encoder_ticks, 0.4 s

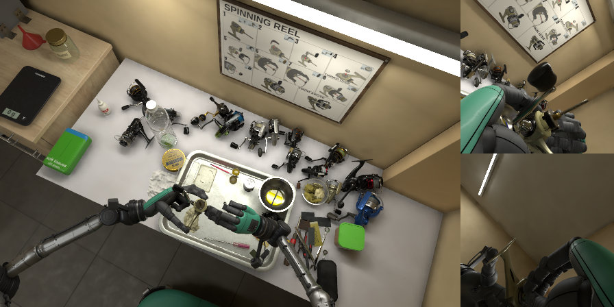R joints 93 31 -118 74 52 83 24, 520 20 220, 9 100 -2, -24 4 97, 0, tips 15 43 122, 23 52 125, 6 57 125, -10 42 57, -22 41 51. L joints 40 61 -43 116 140 -17 17, 503 61 232, -10 -99 0, -99 10 6, 84, tips 15 5 125, 24 -91 126, 6 -97 126, -10 -43 56, -22 -42 51. Torso joints 199. Base. Camera 399 -78 1039, 34 12 -93, 35 -94 0
3101,2401,705,2886,2638,2989,2326,0,15,43,122,23,52,125,6,57,125,-10,42,57,-22,41,51,2498,2746,1560,3365,3635,1857,2239,84,15,5,125,24,-91,126,6,-97,126,-10,-43,56,-22,-42,51,199,0,0,2048

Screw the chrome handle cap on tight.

3093,2514,714,3134,2888,2759,2499,0,16,42,122,23,50,124,6,55,124,-10,41,60,-21,40,54,2499,2745,1559,3367,3635,1856,2239,69,16,-28,127,23,-75,126,6,-81,125,-11,-42,56,-22,-42,51,199,0,0,2048
